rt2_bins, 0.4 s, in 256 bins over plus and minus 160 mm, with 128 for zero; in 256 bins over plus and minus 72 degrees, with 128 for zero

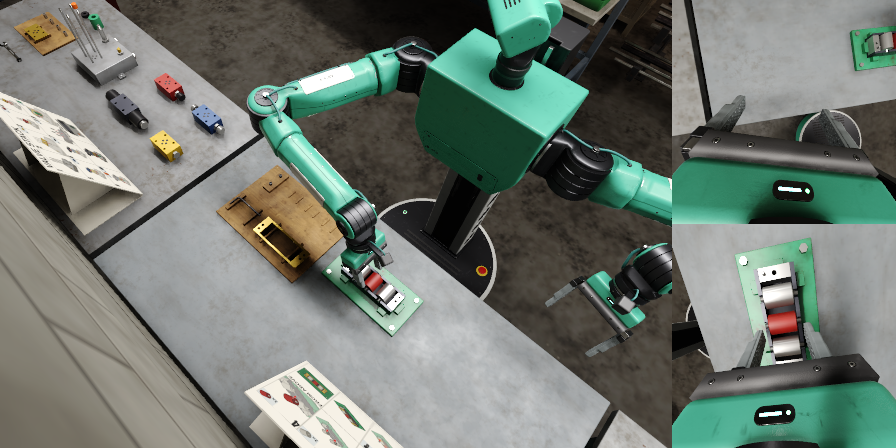R 516 26 66, 0 31 -95, 100 1 0, 57. L 359 440 195, 49 -15 -86, -31 -95 0, 110. Base. Camera 917 257 1084, -38 -33 -86, -69 72 2

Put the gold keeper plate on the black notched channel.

0 145 65 142 126 128 128 88 128 128 128 128 128 128 0 128 128 128
